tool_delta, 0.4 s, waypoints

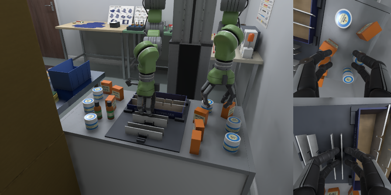R -2 473 712, 0 100 0, 29 0 96, 12, tips 19 -14 147, 18 14 146, -18 14 147, -18 -14 147. L 276 413 678, 0 100 0, 100 0 -3, 52, tips 18 34 146, 18 -34 146, -18 -34 146, -18 34 147. Base. Camera 522, 0 50 87, 100 1 0

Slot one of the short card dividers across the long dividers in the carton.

R500500513500500500488t500508500i500493500m500493500r500507500 L500500500500500500499i500500500m500500500r500500500 B500500500
